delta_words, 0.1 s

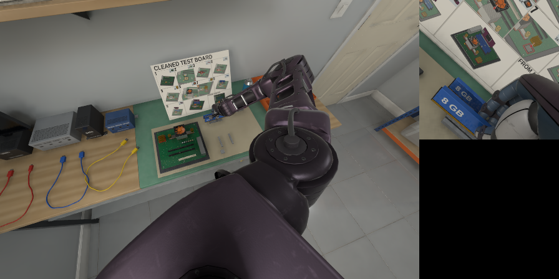R 34 643 494, 0 100 0, -34 0 94, 2, tips 13 33 104, 20 47 105, 5 47 105, -8 34 51, -18 33 46. Base. Head -42 62. Camera 703, 0 88 47, 100 0 0

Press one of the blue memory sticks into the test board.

R left 9 up 10 near 9 ccw 9 close 2t501514494i498492497m500492496r500500499l500500498 B500500500
